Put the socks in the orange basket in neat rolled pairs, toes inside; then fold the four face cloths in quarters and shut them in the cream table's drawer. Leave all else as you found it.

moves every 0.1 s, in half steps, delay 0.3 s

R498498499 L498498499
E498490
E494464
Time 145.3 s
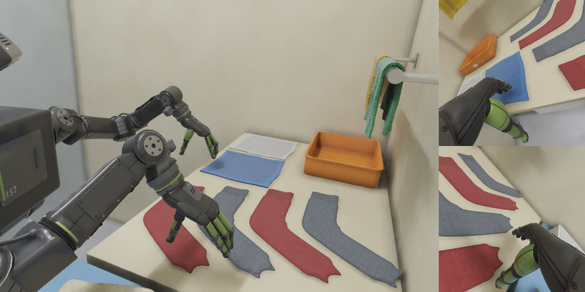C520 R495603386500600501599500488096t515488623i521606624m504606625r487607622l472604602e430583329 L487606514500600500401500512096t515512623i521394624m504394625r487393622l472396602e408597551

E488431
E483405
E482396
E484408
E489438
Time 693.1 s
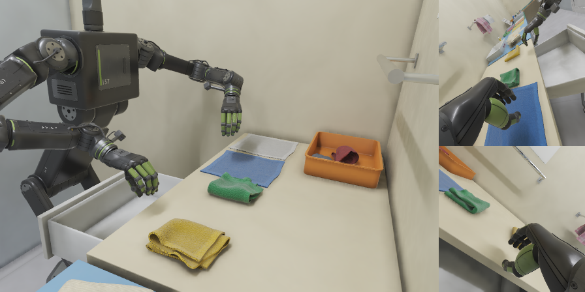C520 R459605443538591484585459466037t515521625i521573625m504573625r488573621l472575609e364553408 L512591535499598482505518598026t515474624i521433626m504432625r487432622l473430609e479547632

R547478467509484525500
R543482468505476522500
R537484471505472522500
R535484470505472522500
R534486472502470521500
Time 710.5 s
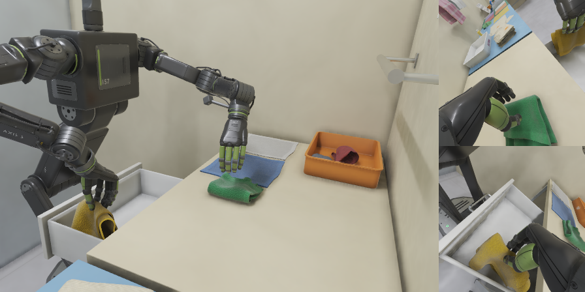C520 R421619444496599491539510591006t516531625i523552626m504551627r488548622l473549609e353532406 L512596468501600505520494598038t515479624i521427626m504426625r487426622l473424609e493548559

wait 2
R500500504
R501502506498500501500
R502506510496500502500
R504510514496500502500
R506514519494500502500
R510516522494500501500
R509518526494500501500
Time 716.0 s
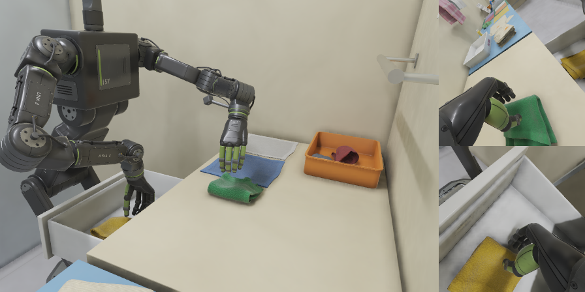C520 R436642477485592464537539584032t515523624i521570625m504570625r488571622l473573609e393567415 L512596468501600505520495598038t515479624i521427626m504426625r487426622l473424609e493548559

R493442488510502498500
R490444482509502496500 L499498503
R486446473509502496500
R483446466509502496500
R481448462509502496500
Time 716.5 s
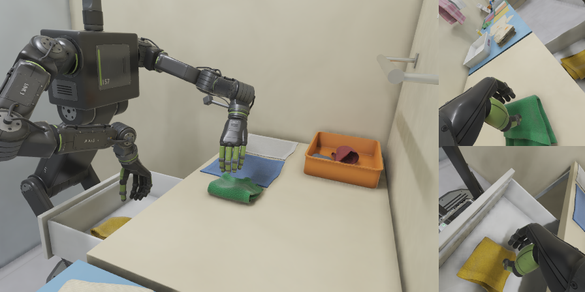C520 R434626474488596473539529587032t515523624i521570625m504570625r488571622l473573609e384557409 L512596468501600505520494598038t515479624i521427626m504426625r487426622l473424609e493548559

R480450459509502496500
R478456455507502497500
R479462457507502497500
R485474470506502498500
R491484480
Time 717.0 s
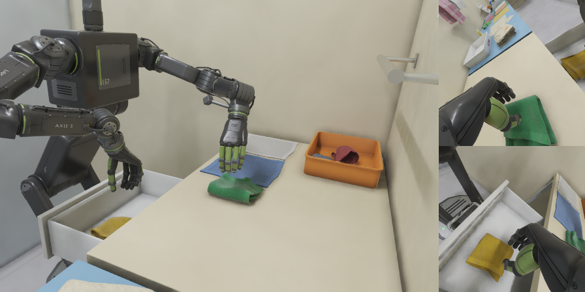C520 R429613463492598481541520589032t515523624i521570625m504570625r488571622l473573609e368542404 L512596468501600505520494598038t515479624i521427626m504426625r487426622l473424609e493548559

R496492491
hold
R499498503
R500498504500500500500
hold
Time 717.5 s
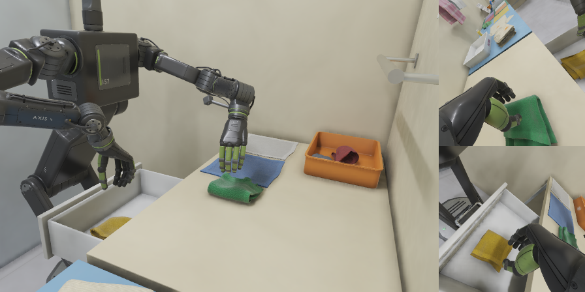C520 R427609457493598484542518589032t515523624i521570625m504570625r488571622l473573609e362537404 L512596468501600505520494598038t515479624i521427626m504426625r487426622l473424609e493548559

R499498503
L503498501500498500500
L508498499504494500500
L515502495508488499500
L525506493513484499500
L527512493515480500500
L525518491515478500500
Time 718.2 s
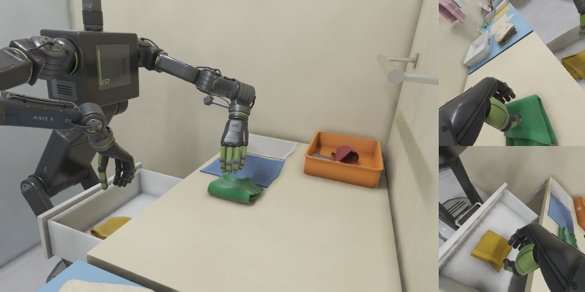C520 R427609458493598484542518589032t515523624i521570625m504570625r488571622l473573609e362537404 L513596468501600508517492598038t515479624i521427626m504426625r487426622l473424609e493547557

L519524494514478498500
L515526495516478497500
L510532498514480498500e479486457
L504536498510486498500e481494467
L501536502e486506478
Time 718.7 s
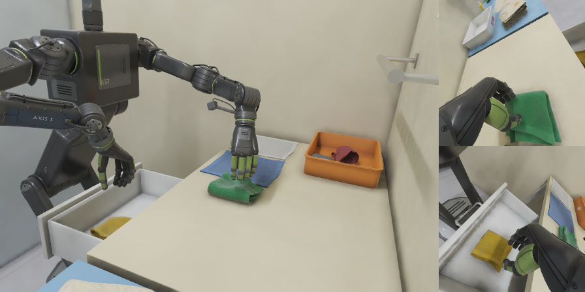C520 R427609458493598484542518589032t515523624i521570625m504570625r488571622l473573609e362537404 L520601466498598521498479598038t515479624i521427626m504426625r487426622l473424609e488544545

L499532503502498499500
L499520507
L498510512
L501502517
L502500519
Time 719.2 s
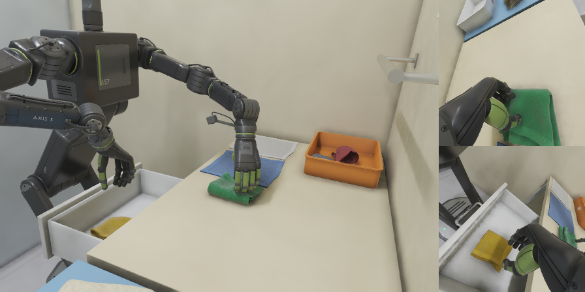C520 R427609458493598484542518589032t515523624i521570625m504570625r488571622l473573609e362537404 L521610466497596528489472595038t515479624i521427626m504426625r487426622l473424609e485544540

L501500517
L501500517
L501500517m501500500
L501500517
L499500513
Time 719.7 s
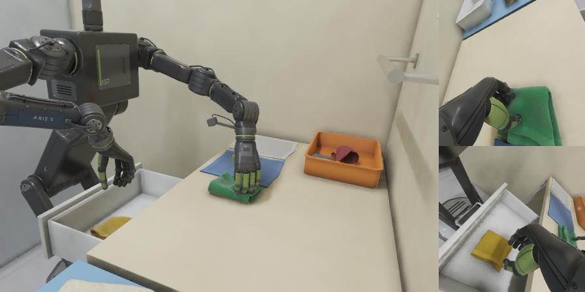C520 R427609458493598484542518589032t515523624i521570625m504570625r488571622l473573609e362537404 L522611469497596528489472595038t515479624i521427625m504426625r487426622l473424609e488545545

Li500499500m500501500
L498492505
L497480503
L496468502498502501500
L496462500494508501500
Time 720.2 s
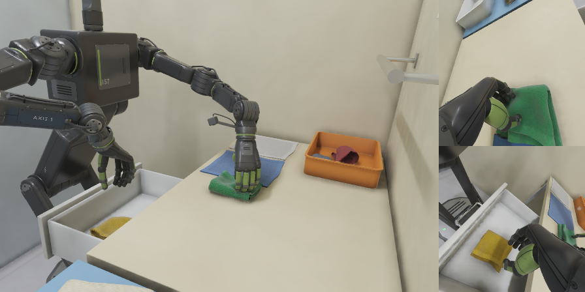C520 R427609458493598484542518589032t515523624i521570625m504570625r488571622l473573609e362537404 L522611471497596528489472595038t515480624i521427625m504427625r487426622l473424609e489546548

L488464497491514500500i500501500m500499500
L477468486489518500500
L470474480489518500500
L469482479491516500500
L477490486493510499500
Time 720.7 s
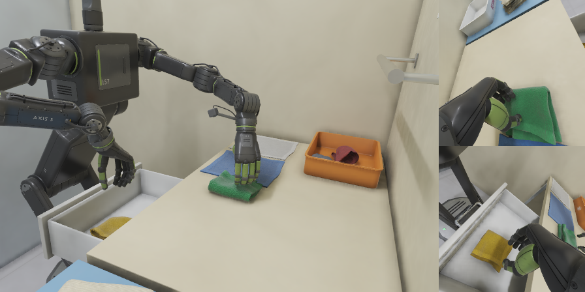C520 R427609458493598484542518589032t515523624i521570625m504570625r488571622l473573609e362537404 L520604470499597523496477597038t515480624i521427625m504427625r487426622l473424609e491543551

L487494495
hold
hold
hold
L493508499500508500500
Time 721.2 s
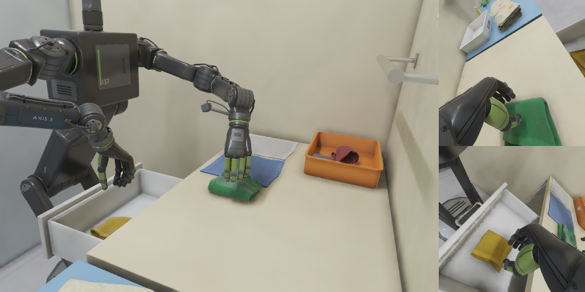C520 R427609458493598484542518589032t515523624i521570625m504570625r488571622l473573609e362537404 L515601466501598518506482598038t515480624i521427625m504426625r487426622l473424609e491544551

L488520497500516500500
L485532496503520501500
L485536496503522501500
L490542498502520499500
L494542501502516499500
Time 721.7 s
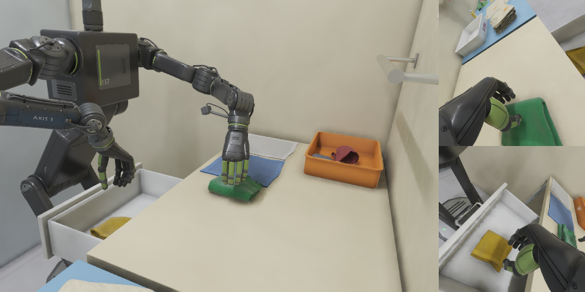C520 R427609458493598484542518589032t515523624i521570625m504570625r488571622l473573609e362537404 L514604465502598518513482598038t515480624i521427625m504426625r487426622l473424609e490545549

L496534502
L499526503
L499514503499500498500
hold
hold
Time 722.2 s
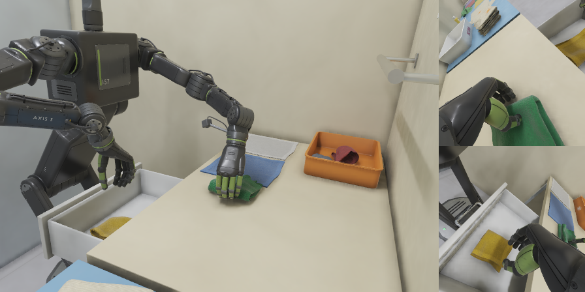C520 R427609458493598484542518589032t515523624i521570625m504570625r488571622l473573609e362537404 L512615464505598520526480594038t515480624i521427625m504426625r487426622l473424609e484550542

hold
L501500508506500499500t500495500i500505500m500505500r500506500l500505500
L503500512510500498500
L500500511512500497500t500496500i500505500m500505500r500506500l500505500
L500500511511500495500t500496500i500505500m500505500r500506500l500505500
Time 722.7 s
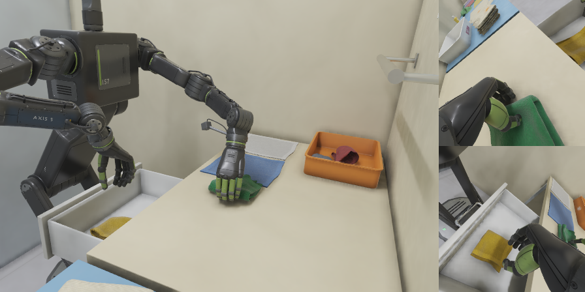C520 R427609458493598484542518589032t515523624i521570625m504570625r488571622l473573609e362537404 L512616464505598520526479594037t515479624i521427625m504426625r487426622l473424609e484550542

L502500510513500494500t500497500i500505500m500505500r500506500l500505500
L501500508514500496500t500496500i500505500m500505500r500506500l500505500
L499500507512500497500t500496500i500505500m500505500r500506500l500505500
L498500505t500495500i500505500m500506500r500506500l500505500
L500500504504500498500t500495500i500506500m499506500r500506499l500505500
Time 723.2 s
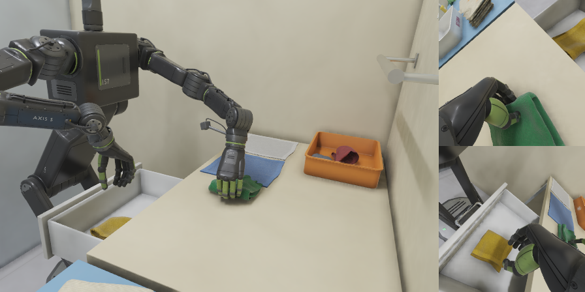C520 R427609458493598484542518589032t515523624i521570625m504570625r488571622l473573609e362537404 L513616466509595531525468591022t515473624i521436625m504435626r487437622l472433609e482548538

Lt500494500i500506500m499506500r500507499l500505500
Lt500493499i500506499m500506499r500506500l500505500
Lt500496499i500507499m500507499r500505500l500505500
Li500507499m500506499r500506500l500505500
Lm500506499l500505500
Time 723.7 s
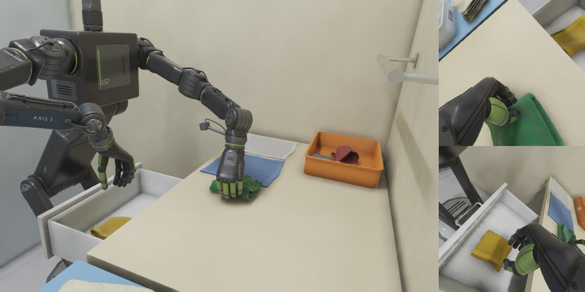C520 R427609458493598484542518589032t515523624i521570625m504570625r488571622l473573609e362537404 L513616467510593535525463590011t515470625i521444626m504444626r487447622l472442609e479547533

Li500507499m500506500l500505500
Lt501490498i499503499m501502499
L498498505t501482496i499506498m501503498l501502500
Lt502476493i499510496m501505497
Lt502475492i499511496
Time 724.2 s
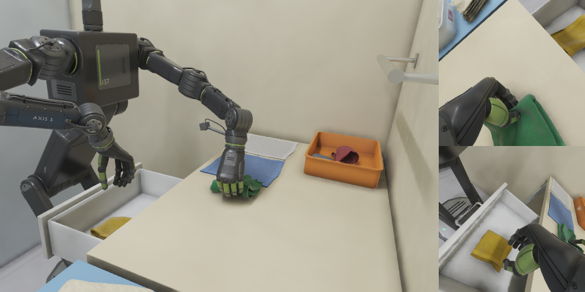C520 R427609458493598484542517589032t515523624i521570625m504570625r488571622l473573609e362537404 L513616467510593536525463590009t515473626i521449626m504450626r487452622l472450609e479547533

hold
hold
L496496502498500501500m500506497
L496490502496500502500t502476493i499511496
L496482502494498502500
L497472503494498501500m501507497
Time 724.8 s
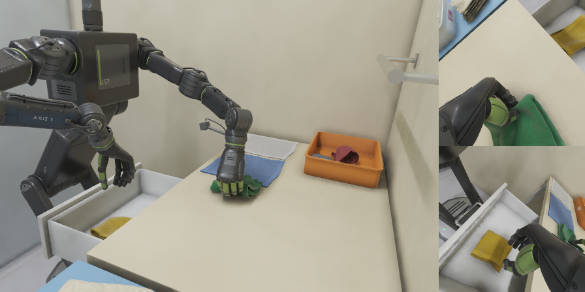C520 R427609458493598484542517589032t515523624i521570625m504570625r488571622l473573609e362537404 L513616467510593536525463590007t515471625i521449626m504449626r487452622l473451609e480547533

L495460504492500501500t502475492i499512495e526484530
L493452505490502502500
L495442509486502504500
L495436513485502505500
L495430519485502505500m500508496
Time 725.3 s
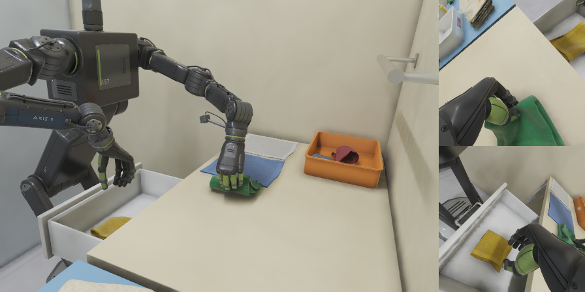C520 R427609458493598484542518589032t515523624i521570625m504570625r488571622l473573609e362537404 L512608466508595529526469592006t515469626i522449626m504449626r487452622l473451609e486544541

L493430523485504505500
L489432524485504506500
L481436526485504506500e522486550
L469442529485506505500e520488557
L455450533487506506500
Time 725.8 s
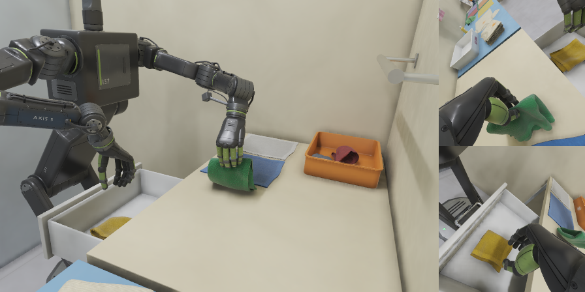C520 R427609458493598484542517589032t515523624i521570625m504570625r488571622l473573609e362537404 L511593470506598517529482594005t515469625i523448626m503449626r487452622l473451609e493541553

L447466534491504504500
L445486533494504502500
L442496532494504502500
L440498533497504503500
L438500533499504503500
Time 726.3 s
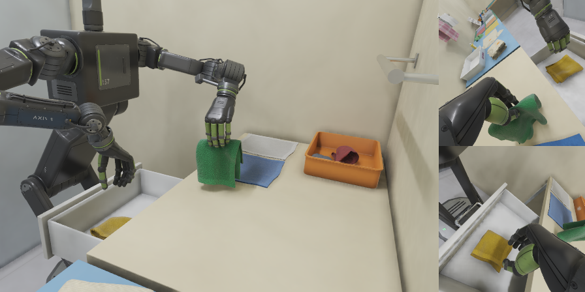C520 R427609458493598484542518589032t515523624i521570625m504570625r488571622l473573609e362537404 L500581477502600505533494594005t515469625i523448626m503449626r487452622l473451609e497540568

L436498532498504501500
L434500533496504502500e501504532
L435500535496504502500
L435498535498504501500
L435498535498504501500
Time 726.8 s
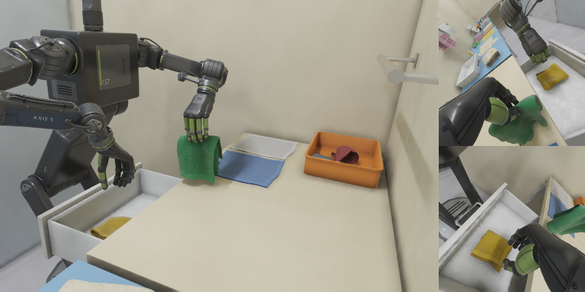C520 R427609458493598484542517589032t515523624i521570625m504570625r488571622l473573609e362537404 L482581485501600502537498593005t515468625i523448626m503449626r487452622l473451609e498543580

L433500536
L431504537
L429508537
L430512539
L436516534
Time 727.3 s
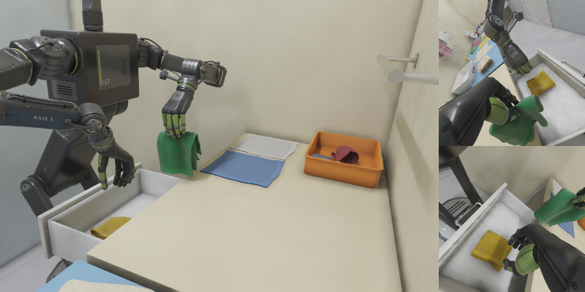C520 R427609458493598484542518589032t515523624i521570625m504570625r488571622l473573609e362537404 L464581494501600500539499592005t515468625i523448626m503449627r487452622l473451609e498544586

L449518529
L465526520
L477532512503500501500
L485540506504500500500
L489544505506502498500
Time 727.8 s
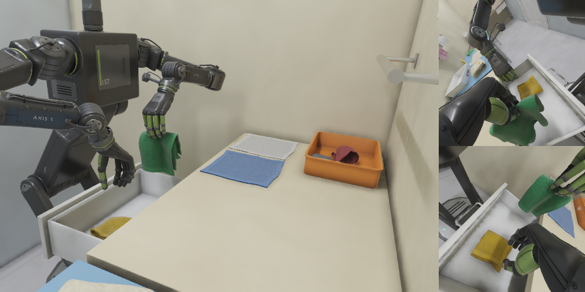C520 R427609458493598484542518589032t515523624i521570625m504570625r488571622l473573609e362537404 L449585501501600500540499592005t515468625i523448626m503449627r487452622l473451609e496548587

L493542503
L496534502502500499500
L499524503502500499500
L499512503
L499504503
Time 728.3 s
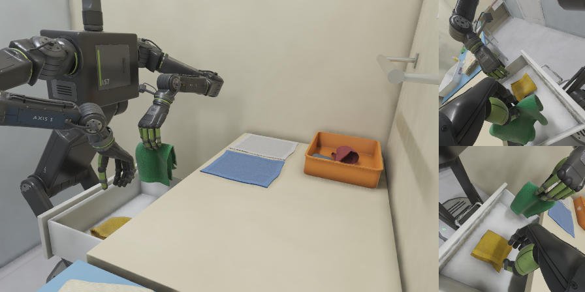C520 R427609458493598484542518589032t515523624i521570625m504570625r488571622l473573609e362537404 L446598502501600504540495592005t515468625i523448626m503449626r487452622l473451609e494555587

hold
hold
hold
hold
hold
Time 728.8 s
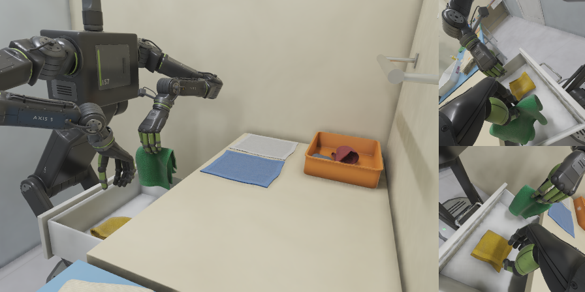C520 R427609458493598484542518589032t515523624i521570625m504570625r488571622l473573609e362537404 L446599502502600505540495591005t515468625i523448626m503449626r487452622l473451609e494556587

hold
hold
hold
hold
hold
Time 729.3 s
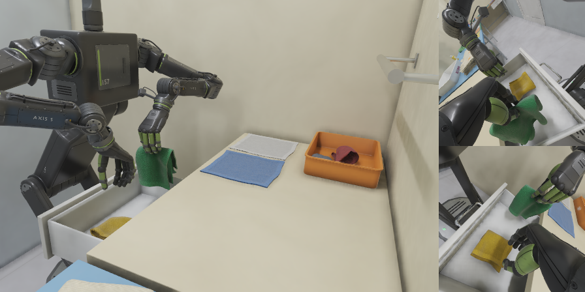C520 R427609458493598484542518589032t515523624i521570625m504570625r488571622l473573609e362537404 L446599502502600505540495591005t515468625i523448626m503449626r487452622l473451609e494556587

hold
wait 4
R500496500 L499502503
R501496497502502499500 L499506503e499498498
R506492493502506499500 L497512503e499498498
R509490490502506499500 L497516503501498497500e497506499
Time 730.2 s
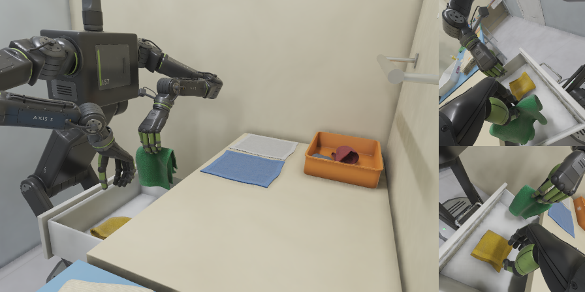C520 R427609458493598484542518589032t515523624i521570625m504570625r488571622l473573609e362537404 L446599502502600505540495591005t515468625i523448626m503449626r487452622l473451609e494556587

R513488485502508499500 L497524503
R514486483501508497500 L498530505
R514486483501510497500 L498534505
R514486483502510499500 L500536509502500499500
R514486483504510498500 L505536515
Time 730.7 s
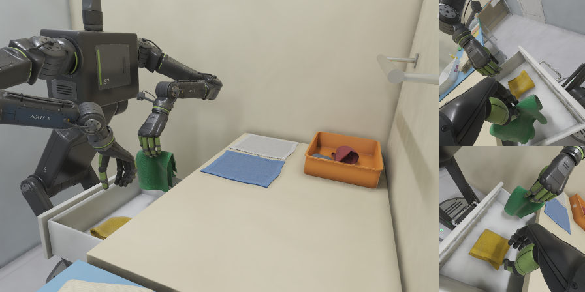C520 R430607454493599486547516587032t515523624i521570625m504570625r488571622l473573609e361536404 L446605503503600506539494592005t515468625i523448626m503449626r487452622l473451609e492558587

R514486481503508497500 L509532525
R514486483501508497500 L512528532502500499500
R514486483502510499500 L513528536
R514486483502510499500 L510532524504500498500
R514486483502510499500 L501536508504500498500
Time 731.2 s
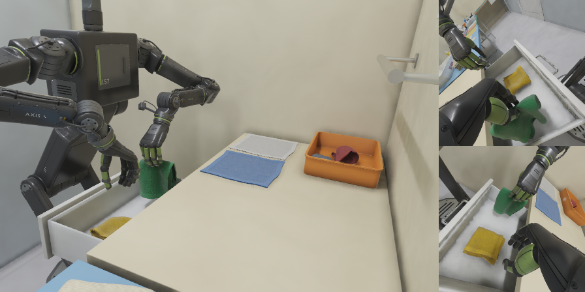C520 R433605450493599489554513583032t515523624i521570625m504570625r488571622l473573609e359534404 L447613506503600507539492592005t515468625i523448626m503449626r487452622l473451609e491561591

R514486481501510497500 L495536493507500497500
R512486482503508497500 L490532482508500494500
R513488484504508498500 L485526471509500496500
R510488489502508499500 L483522466507500497500
R508490492 L482522464507500497500
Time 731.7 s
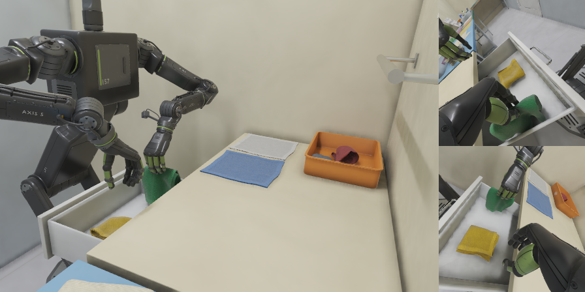C520 R438601444494599492562510578032t515523624i521570625m504570625r488571622l473573609e359533405 L449624509505599512539487591005t515469625i523448626m503449626r487452622l473451609e488565592

R505494496499502498500 L483524466508500494500
L485526470508500494500
L485528470507500497500
L485530471507500497500
L486532473509500496500
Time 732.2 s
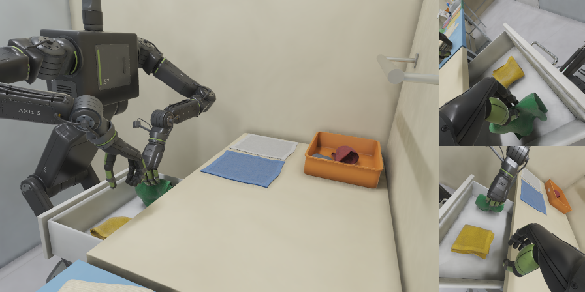C520 R441599441495600494566508575032t515523624i521570625m504570625r488571622l473573609e359533404 L445631500509598520539478590005t515469625i523448626m503449626r487452622l473451609e486570576

L488532477509500496500
L488534477509500496500
L489536479508500494500
L489536481508500494500e480508459
L492532482507500497500e481504462
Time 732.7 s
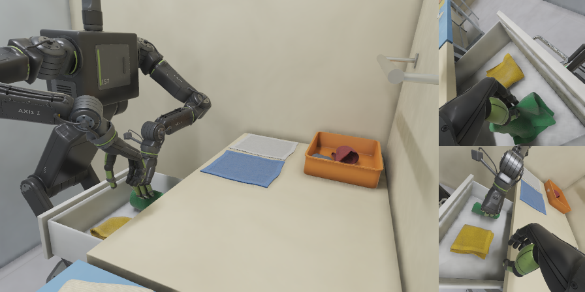C520 R440599441495600493566509575032t515523624i521570625m504570625r488571622l473573609e359533404 L441640493512595528538469587005t515469625i523449626m503449626r487452622l473451609e480574564

L493526483506500498500
L493522488506500498500
R499498503 L494516492506500498500
L496510495
L497506499
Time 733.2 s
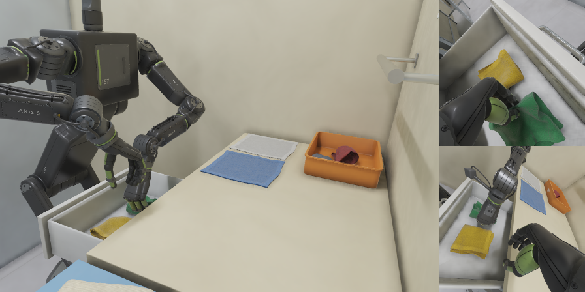C520 R440599441495600493566508575032t515523624i521570625m504570625r488571622l473573609e359533404 L439648488515593535537462585005t515469626i523449626m503449626r487452622l473451609e476576556

hold
hold
hold
L499496498t501479493i498510496m501505497r500499500l499499500
L498494494t501489496i498499499m501496499r500492500l500494500
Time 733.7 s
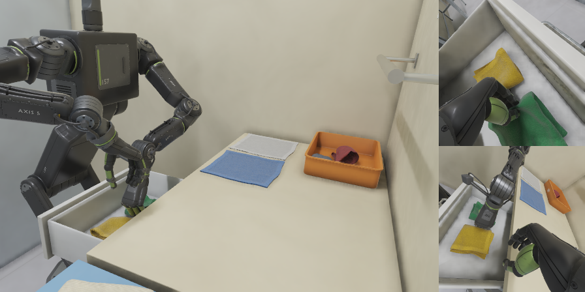C520 R440599441495600493566509575032t515523624i521570625m504570625r488571622l473573609e359533404 L439651486516591537537460584005t515469626i523449626m503449626r487452622l473451609e474577553

L496494495t500500498i499486501m501487500r500484500l500486501
L497494497t500505499i499484500m501485500r500484500l500482500
L497496497t500507500i499487499m501487500r501489499l500489500
L498496496i499494499m500494500r501494500l500493499e490508498
L497496499t500502500i500499499m500499499e487514501
L498496501i500501500m500501500e488514503
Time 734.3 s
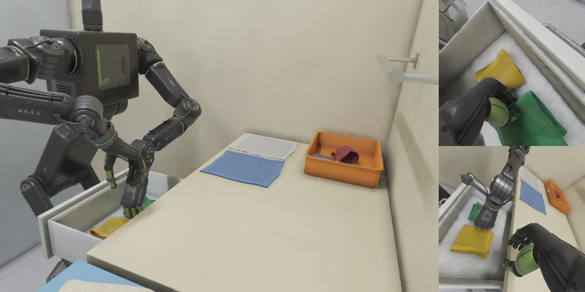C520 R440599441495600493566508575032t515523624i521570625m504570625r488571622l473573609e359533404 L438650485516591537536460584021t515471624i521435626m504435626r487436622l472435610e473577552

hold
L500496500
L498490501
L497478499
L497460499
